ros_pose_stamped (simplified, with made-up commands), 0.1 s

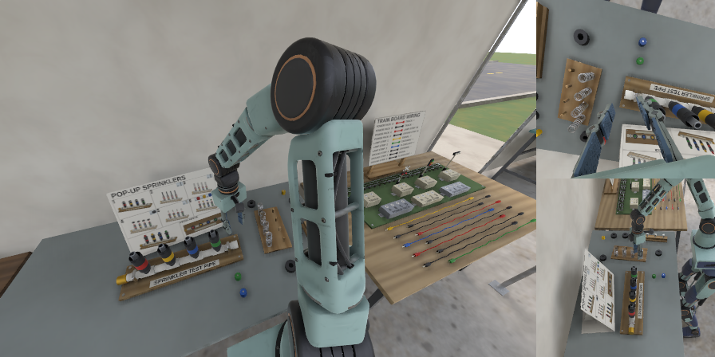R 444 81 197, 1 1 -100, -46 89 0, 49. Base. Camera 1 105 754, 74 -27 -62, -34 -94 0
pose: {position: {x: 0.4436, y: 0.0809, z: 0.1965}, orientation: {x: -0.235, y: 0.972, z: 0.003, w: 0.005}}
gripper: {position: 0.0493}
base: {forward: 0.0000, left: 0.0000, turn_left: 0.000}

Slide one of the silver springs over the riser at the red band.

pose: {position: {x: 0.4341, y: 0.0306, z: 0.1874}, orientation: {x: -0.267, y: 0.964, z: -0.001, w: 0.003}}
base: {forward: -0.0001, left: 0.0000, turn_left: 0.000}
